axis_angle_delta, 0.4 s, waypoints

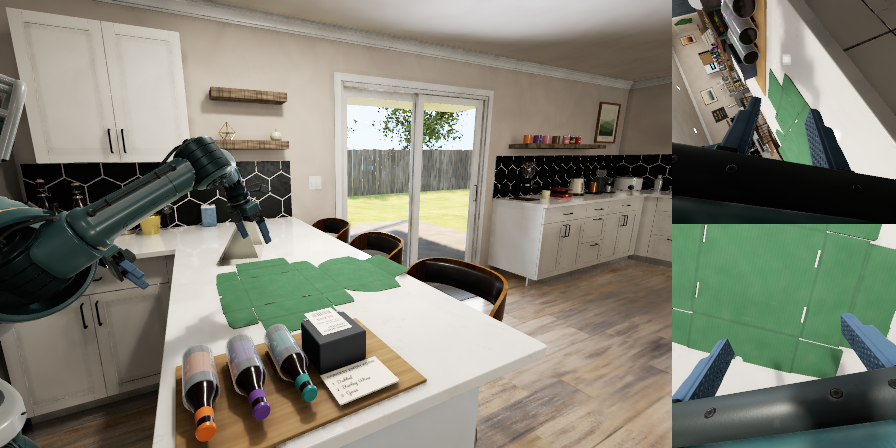R 596 -182 230, 36 -8 -93, -18 -98 1, 110. L 347 37 131, 15 -88 -44, 40 46 -79, 46. Base. Camera -129 -878 466, 86 47 -20, 48 -88 -1

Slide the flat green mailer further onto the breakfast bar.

right position: 3.4 1.9 -6.7; rotation: -0.17 -0.91 0.38 4.8
left position: -1.5 -1.1 -3.5; rotation: -0.72 0.42 0.54 25.6
base: 0.0 0.0 0.0
